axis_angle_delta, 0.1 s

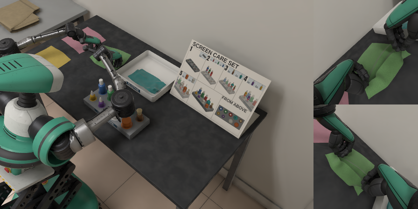R 672 60 30, 7 10 -99, 96 25 9, 0, tips 14 43 124, 21 54 126, 4 52 126, -13 51 122, -28 53 109. L 696 207 14, -2 -9 -100, -95 32 -1, 0, tips 16 -47 119, 21 -57 123, 4 -60 123, -13 -62 122, -28 -61 109. Base. Camera -159 -912 1124, 52 41 -75, 62 -78 1

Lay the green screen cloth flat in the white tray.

right position: 0.0 0.0 0.0; thumb: 0.2 1.2 -0.4; index: -0.1 -0.6 -0.3; middle: 0.0 -0.3 -0.2; ring: 0.0 0.0 0.0; little: 0.0 0.0 0.0
left position: -0.1 0.0 -0.2; rotation: -0.23 0.92 0.31 0.4; thumb: 0.1 -0.5 -0.1; index: 0.0 0.5 -0.1; middle: 0.0 0.2 0.0; ring: 0.0 0.3 -0.1; little: 0.0 0.1 0.0
base: 0.0 0.0 0.0
